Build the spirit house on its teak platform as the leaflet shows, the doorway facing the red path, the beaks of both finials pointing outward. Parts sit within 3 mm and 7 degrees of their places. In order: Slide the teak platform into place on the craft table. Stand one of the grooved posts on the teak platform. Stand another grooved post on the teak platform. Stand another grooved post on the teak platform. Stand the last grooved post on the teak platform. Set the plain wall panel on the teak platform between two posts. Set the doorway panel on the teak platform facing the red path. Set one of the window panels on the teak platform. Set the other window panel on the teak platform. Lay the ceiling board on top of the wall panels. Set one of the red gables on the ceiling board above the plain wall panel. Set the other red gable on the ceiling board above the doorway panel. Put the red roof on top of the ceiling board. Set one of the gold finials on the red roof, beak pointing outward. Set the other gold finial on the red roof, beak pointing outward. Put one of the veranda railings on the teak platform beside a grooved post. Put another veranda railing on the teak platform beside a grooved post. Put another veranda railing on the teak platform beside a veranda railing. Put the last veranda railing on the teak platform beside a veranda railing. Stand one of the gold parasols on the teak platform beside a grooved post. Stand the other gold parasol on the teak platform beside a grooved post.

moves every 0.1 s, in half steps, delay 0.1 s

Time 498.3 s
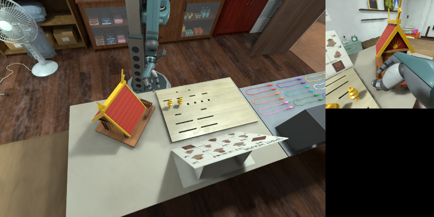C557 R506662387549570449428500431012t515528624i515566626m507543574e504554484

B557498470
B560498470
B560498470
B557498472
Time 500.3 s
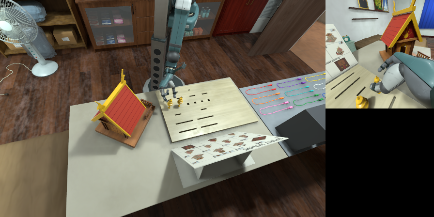C557 R526674378540571442418500443026t515518624i515575626m507543574e536564470

R499528502
R499518502
R500508500
R500502500
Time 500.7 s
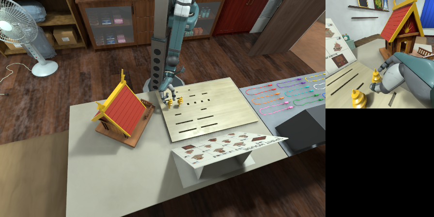C557 R526679378540571442418500443026t515518624i515575626m507543574e536567468

hold
hold
Rt500506500i500494500
hold
Ri500494500
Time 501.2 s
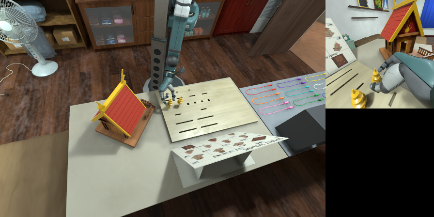C557 R526680378540571442418500443020t515522624i515571626m507543574e536567468

Rt500504500i500493500
Rt500504500i500493500
Rt500504500i500493500
Rt500504500i500493500
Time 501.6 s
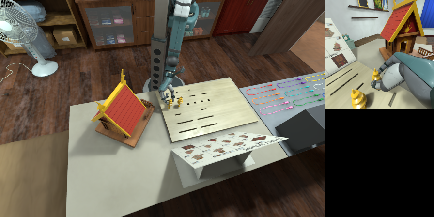C557 R526679378540571442418500443012t515526624i515564626m507543574e536567468

Rt500504500
Rt500504499i501494498
Rt501509497i502490496m500500497
Rt501514496i502486495
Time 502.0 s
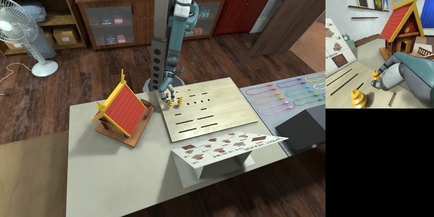C557 R526679378540571442418500443010t515527624i515561626m507543574e536567468

Ri502488496m500500497
Ri502487496m500500497
Rm500500497
R500494500m500500497
R500482500
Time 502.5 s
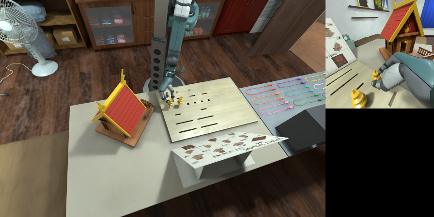C557 R526679378540571442418500443010t515527624i515560626m507544569e536567468

R500476500m500500497
R500476500
R500482500
R500488500m500500497
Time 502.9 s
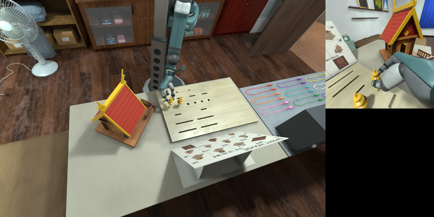C557 R526675378540571442418500443010t515527624i515560626m507544566e536563470

hold
hold
Rm499501498
hold
hold
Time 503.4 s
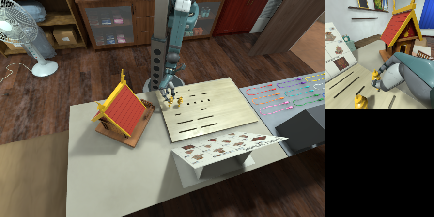C557 R526674378540571442418500443010t515527624i515560626m506545563e536563471

R500476500
R499452502
R494430506
R482422509500502500500
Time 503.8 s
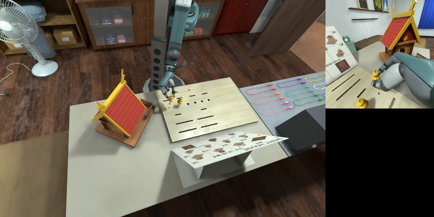C557 R525662379540571441417500444010t515527624i515560626m506545562e537556475

R456442523501508498500
R429472534501514498500
R411496522501516498500
R406506500500516500500
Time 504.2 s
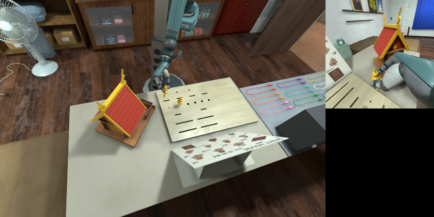C557 R508657384534571438412501453010t515527624i515560626m506545562e532550481

R408510472500514500500
R413508454500512500500
R416512446500510500500
R418518446500510500500
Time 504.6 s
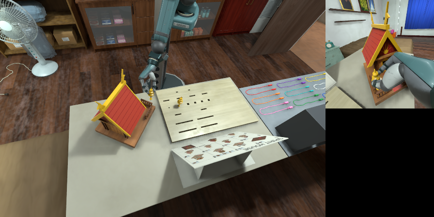C557 R492659375530571436409502460010t515527624i515560626m506545562e525558477

R438538459
R460556473500504500500
R480552487
R492538497t502514497
